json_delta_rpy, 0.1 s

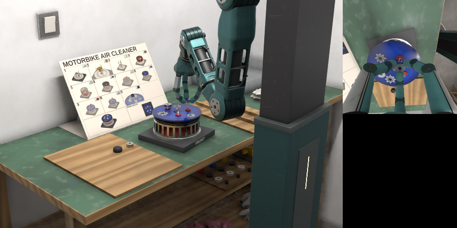R 356 -122 950, 0 0 -100, -77 63 0, 20, tips 0 -18 152, 15 9 152, -16 9 152. Base. Camera -730 1197 1541, 62 -70 -36, -75 -66 0

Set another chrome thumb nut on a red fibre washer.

{"arm": {"position": {"x": -1.0, "y": -0.7, "z": -4.1}, "grip": 0.04}}
